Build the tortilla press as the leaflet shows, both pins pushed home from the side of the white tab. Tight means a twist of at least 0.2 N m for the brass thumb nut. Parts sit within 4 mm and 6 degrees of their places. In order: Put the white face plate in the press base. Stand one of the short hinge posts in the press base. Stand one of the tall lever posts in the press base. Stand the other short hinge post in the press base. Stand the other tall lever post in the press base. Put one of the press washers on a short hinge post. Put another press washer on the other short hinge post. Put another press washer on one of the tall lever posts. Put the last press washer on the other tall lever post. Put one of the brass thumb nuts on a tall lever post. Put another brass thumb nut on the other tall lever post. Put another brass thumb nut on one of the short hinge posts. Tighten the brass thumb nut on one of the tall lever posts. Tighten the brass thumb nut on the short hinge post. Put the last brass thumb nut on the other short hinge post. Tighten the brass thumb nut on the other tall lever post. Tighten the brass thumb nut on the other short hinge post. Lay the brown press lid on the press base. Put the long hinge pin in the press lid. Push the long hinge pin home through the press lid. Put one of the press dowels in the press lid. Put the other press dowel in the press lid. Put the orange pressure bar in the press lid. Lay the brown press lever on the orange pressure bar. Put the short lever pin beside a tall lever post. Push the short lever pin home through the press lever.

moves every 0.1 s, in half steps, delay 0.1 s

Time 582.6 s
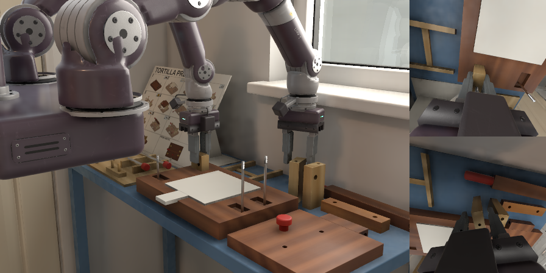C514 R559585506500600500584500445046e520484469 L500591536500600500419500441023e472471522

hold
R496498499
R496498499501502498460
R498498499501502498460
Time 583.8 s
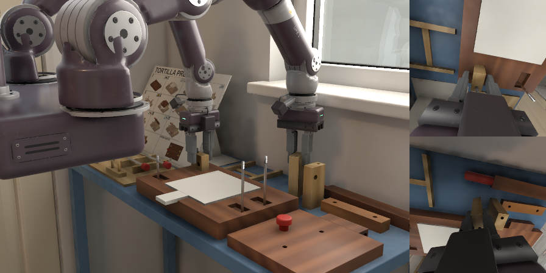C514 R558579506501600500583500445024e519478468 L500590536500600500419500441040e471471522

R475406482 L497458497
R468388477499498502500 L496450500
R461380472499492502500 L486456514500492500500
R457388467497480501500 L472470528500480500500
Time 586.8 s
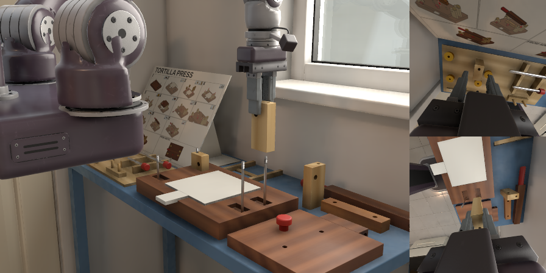C514 R532548479501600500581500558024e497441446 L438586604500600500559501420043e427475561

hold
R500506500
R499514502501502503500
R499514502
R500510500
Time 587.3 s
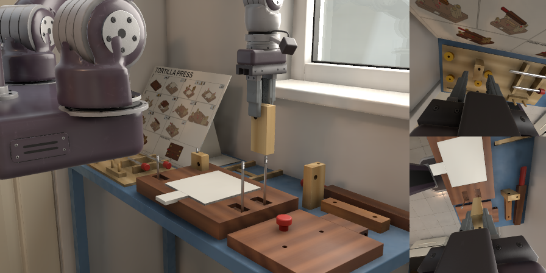C514 R532550480499600500582501558024e498442447 L438586604500600500559501420043e427475561

R499508497
R500506496
hold
hold
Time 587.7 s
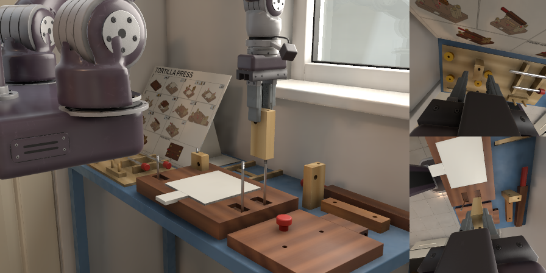C514 R532552480499600500582500558024e499443448 L438586604500600500559501420043e427475561

R499498497
hold
R499500497
R499512497
R499528497
R499546497501500498500
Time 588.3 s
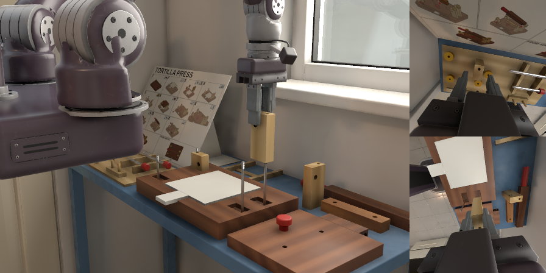C514 R532555480499600500582501558024e501445449 L438586604500600500559501420043e427475561

R501562498
R501568498
R499568497
R499554497
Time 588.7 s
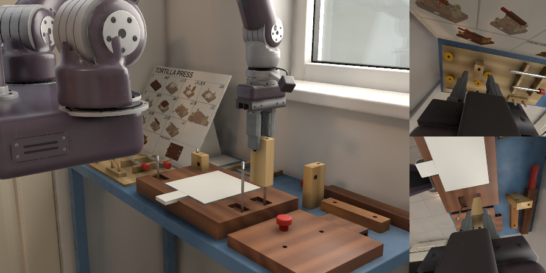C514 R532570480500600500582500558024e507453455 L438586604500600501559501420043e427475561

R499536497
R499516497
hold
hold
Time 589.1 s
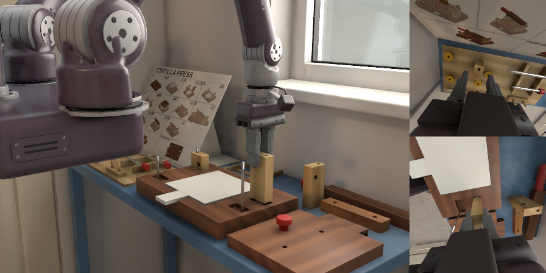C514 R532575480500600500582500558024e509457457 L438586604500600500559501420043e427475561

R499502497
R499506497
R499508497
R499510497
R499508497
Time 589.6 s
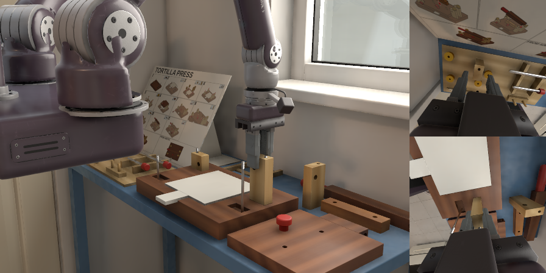C514 R532577480500600500582500558024e509458458 L438586604500600500559501420043e427475561

R499506497
R499504497
hold
hold
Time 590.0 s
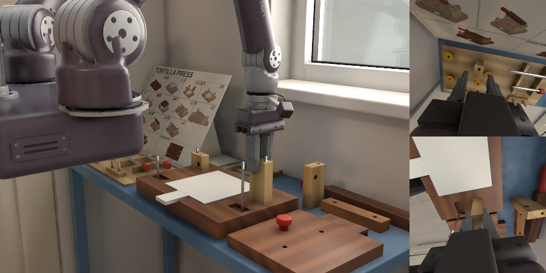C514 R532579480500600500582500558024e510459459 L438586604500600500559501420043e427475561

hold
L501508498
L501522496
L501534496498500499500
L501538498
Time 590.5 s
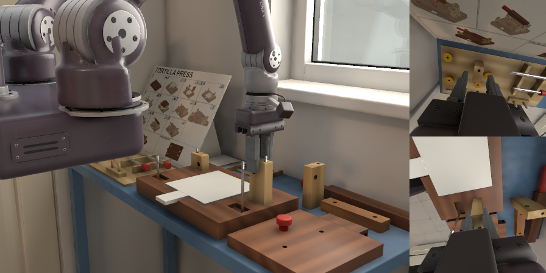C514 R532579480500600500582500558024e510459459 L438590604500600500559500420043e428479563

L499532497
L500524496
L499510497
L499502497
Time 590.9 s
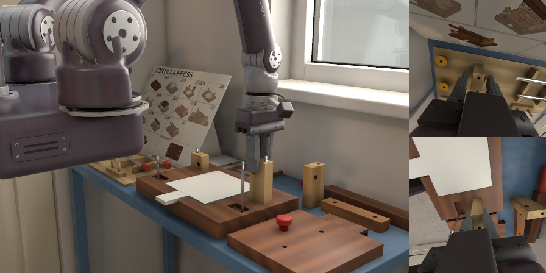C514 R532579480500600500582500558024e510459459 L438596604500600499559499420043e428483564

hold
hold
L501498498500500500460
L501498498500500500460
L499496497500500500468
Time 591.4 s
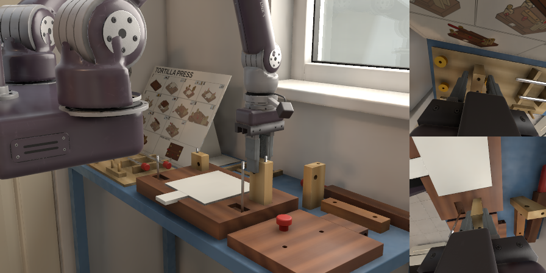C514 R532579480500600500582500558024e510459459 L438597604500600499559500420032e428483565

L499496497
hold
hold
R500498496500500500516 L501484498
R500496496 L501468498
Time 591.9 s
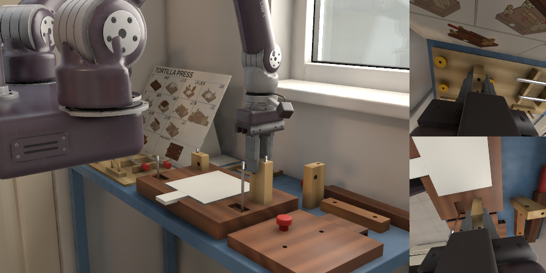C514 R532579480500600500582500558025e510459459 L438596604500600499559499420023e428482564

R499486497 L499448497
R499474497 L500428496
R499458497 L502406488500496500500
R503452499500502500500 L510398474500488500500
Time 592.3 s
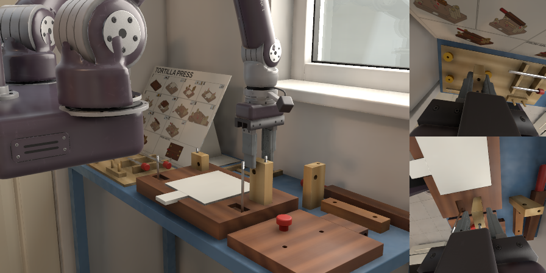C514 R532573480500600500582500558040e508455457 L439581603500600500560500420023e427470559

R514458503500516500500 L525422441500470500500
R527472508500536500500 L540454406498452499500
R547490516500560500500 L548478390498444499500
R564504522500582500503 L552490385498442499500
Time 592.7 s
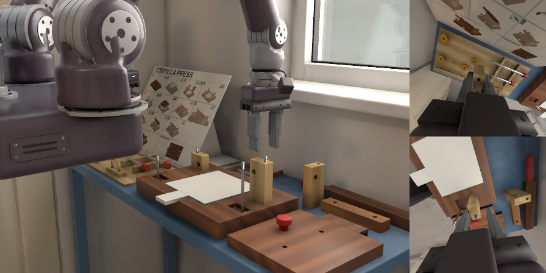C514 R538567483500600500594500533040e508454455 L446569586500600501582500443023e431456547

R574508526500594500500 L550496384498442499500
R577508527501600498500 L549498384497440497500
R575510528501600498500 L549496384497440497500
R571512527501596498500 L549496384499442497500
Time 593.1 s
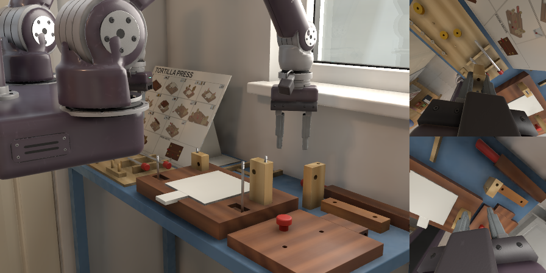C514 R555569489500600500592500461043e516463458 L458569561501600501599499485023e439450534

R565516525501586498500 L549496382498440499500
R553520518501570498500 L550496384498440499500e542486441
R531524510501540498500 L548498386499442497500
R511526504501514498500 L545498387497444497500
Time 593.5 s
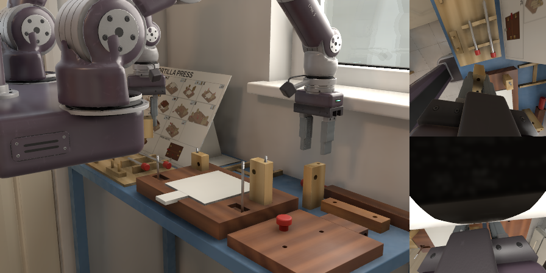C514 R566573494499600500560500420043e523474460 L469568537500600502596499530023e448447520

R500516500 L540500402497450497500
L532504420499458497500
L519514451499474497500
L508522479
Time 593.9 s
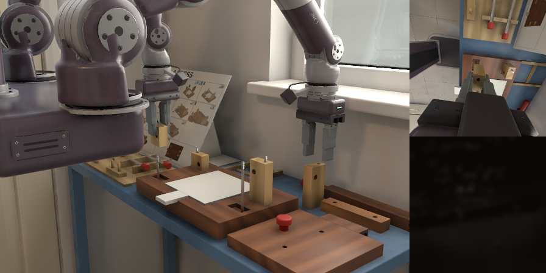C514 R566575493500600500560500420043e523475461 L476570520501600502583498556023e453447510

L500516494498496499500
L499506497
hold
hold
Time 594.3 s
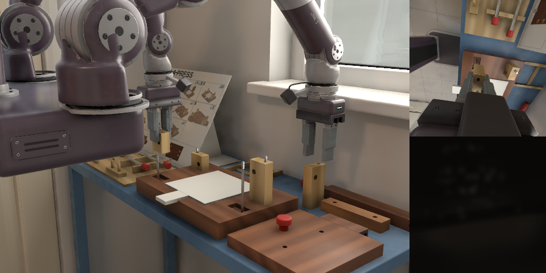C514 R566576494500600500560500420043e523475461 L477572519501600501582498558023e455449510

hold
hold
R497498501 L497498501
hold
hold
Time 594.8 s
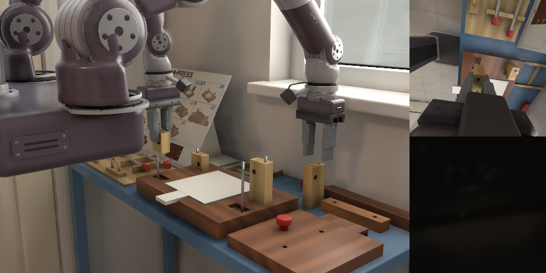C514 R566575494500600500560500420043e523475461 L476572519501600501581498558023e455449510

hold
L497508497496500500500
L496518494
L498518495498500499500
L497514497
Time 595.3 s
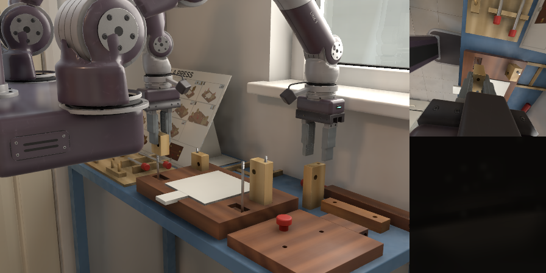C514 R566575494500600500560500420043e523475461 L476575519501600499581500558023e457451511

L496508499
L498506499498498499500
L498504499
hold
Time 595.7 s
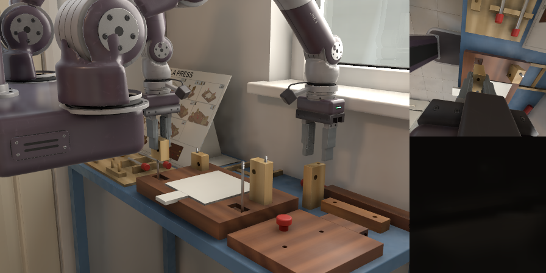C514 R566575494500600500560500420043e523475461 L476577519501600498581500559023e458453512

hold
L499508497
L499520497
L498534499
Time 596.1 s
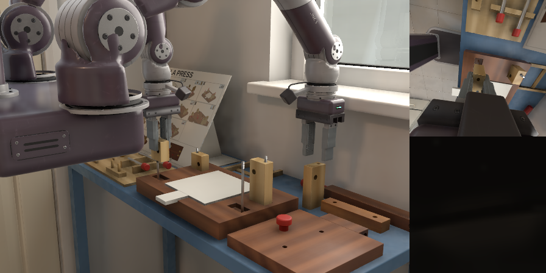C514 R566575494500600500560500420043e523475461 L476579518501600498581500559023e460455513

R498498499 L498542499
L500534500503500499500
L498522499
L497512497
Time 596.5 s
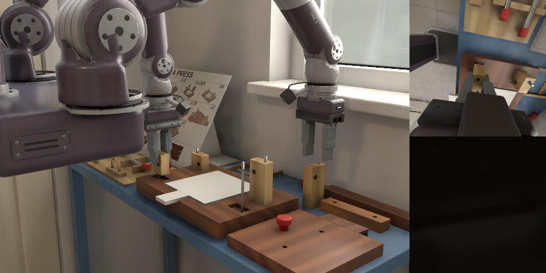C514 R566575494500600500560500420043e523475461 L476587519501600499581500559023e464462514

L499502497
hold
hold
L500502500
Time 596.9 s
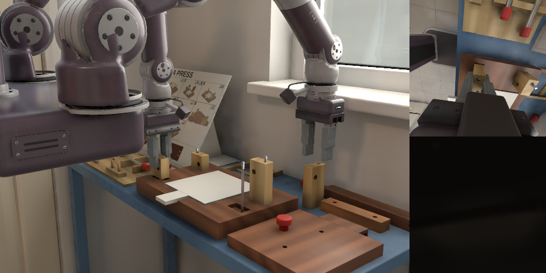C514 R566575494500600500560500420043e523475461 L476588518501600500581499559023e464462514

L500506500
L498508499
L498510499498500499500
L498508499
